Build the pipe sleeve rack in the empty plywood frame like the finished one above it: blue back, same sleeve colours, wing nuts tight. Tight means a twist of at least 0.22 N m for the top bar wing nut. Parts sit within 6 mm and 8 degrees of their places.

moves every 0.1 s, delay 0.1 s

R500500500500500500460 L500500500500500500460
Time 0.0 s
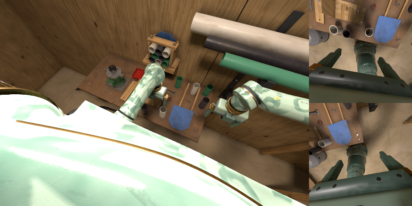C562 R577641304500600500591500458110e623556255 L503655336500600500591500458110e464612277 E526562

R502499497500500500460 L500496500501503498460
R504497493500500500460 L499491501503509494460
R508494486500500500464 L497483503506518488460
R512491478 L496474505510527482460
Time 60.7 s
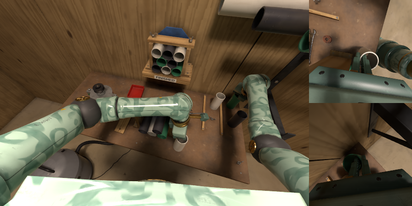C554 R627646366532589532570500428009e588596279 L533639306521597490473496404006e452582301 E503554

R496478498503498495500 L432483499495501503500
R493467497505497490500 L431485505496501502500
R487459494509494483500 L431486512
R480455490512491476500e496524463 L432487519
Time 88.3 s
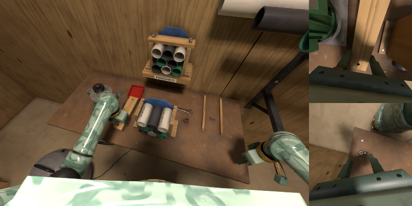C554 R605655284500600501403500476050e622588214 L458654333505598517592502461055e434613256 E503554

L509443508524527488500
L514445503521530497500
L519448499517532505500e484492515
L525458496510533513500e493489532
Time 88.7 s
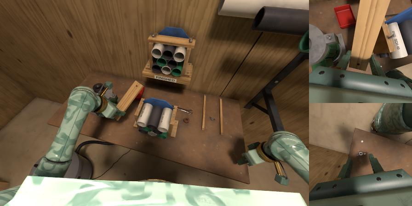C554 R605655283499600500403499476050e623588215 L461631336532586539570506429055e421611252 E503554

R501500500 L529468495504534520500e499484548
L531479496499533523500e507478557
L533488498495532524500e513472560
L534498500492530523500e513465560
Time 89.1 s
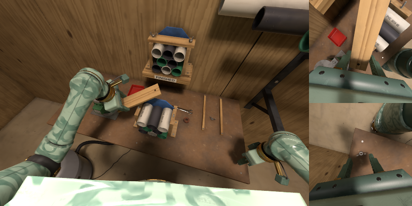C554 R605655283499600500403499476050e623588214 L473616335527591531523525406055e420605270 E503554

L532506501492526521500e514462554
L526512502493519515500e519475535
L520514502495512509500
L513512501498506504500
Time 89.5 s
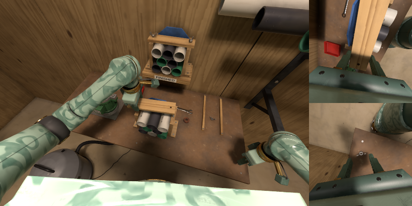C554 R605655283499600500403499476050e623588214 L487619335505599513479514403055e427591292 E503554

L507507500
L502504500500500499500
L501501500
hold
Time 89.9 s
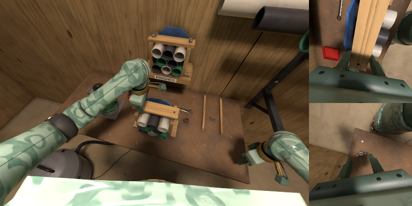C554 R605655283499600500403499476050e623588214 L490623336503599510473511404055e432592293 E503554

hold
L500500500
hold
hold
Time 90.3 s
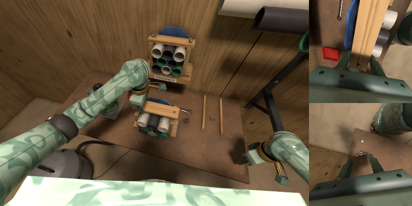C554 R605655283499600500403499476050e623588214 L491623336503599510474511404055e432592293 E503554

hold
L500500499
L500502498
L499503498
L499504499
L500504499
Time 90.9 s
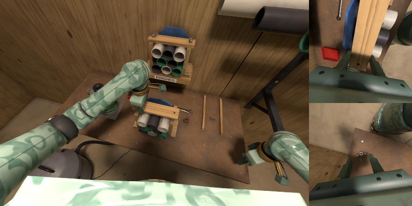C554 R605655283499600500403499476050e623588214 L491624335503599510474511404055e432593292 E503554

L500504500
L500504500
L500504500
L500504499
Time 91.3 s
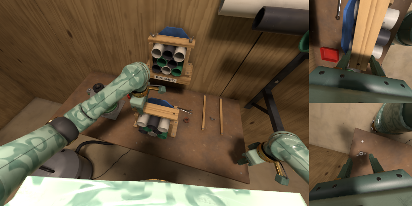C554 R605655283499600500403499476050e623588214 L490626335503599510474511404055e432594291 E503554

L500505499
L500505500
L500504500
L500504500
